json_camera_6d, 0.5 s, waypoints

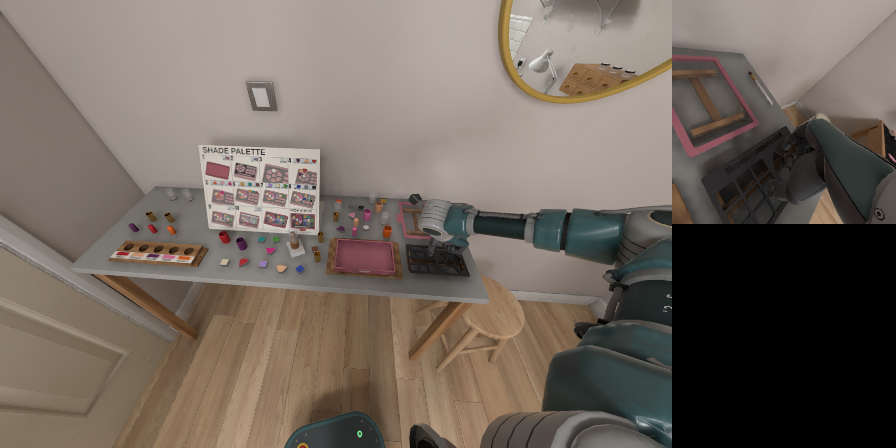R 327 82 710, -1 69 73, 93 -26 26, 32, tips 15 14 125, 15 79 126, 6 43 74, -10 40 66, -21 39 59. Base. Camera 630, 0 -69 -72
{"arm": {"position": [0.327, 0.082, 0.710], "rotation": [-0.368, -0.678, 0.636, 0.930, -0.260, 0.261], "gripper": 0.032, "thumb": [0.015, 0.014, 0.125], "index": [0.015, 0.079, 0.126], "middle": [0.006, 0.043, 0.074], "ring": [-0.010, 0.040, 0.066], "little": [-0.021, 0.039, 0.059]}, "base": [0.000, 0.000, 0.000]}

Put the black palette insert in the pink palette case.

{"arm": {"position": [0.342, 0.104, 0.729], "rotation": [-0.376, -0.675, 0.634, 0.926, -0.265, 0.267], "gripper": 0.032, "thumb": [0.015, 0.015, 0.125], "index": [0.015, 0.079, 0.126], "middle": [0.006, 0.043, 0.074], "ring": [-0.010, 0.040, 0.066], "little": [-0.021, 0.039, 0.059]}, "base": [0.000, 0.000, 0.000]}
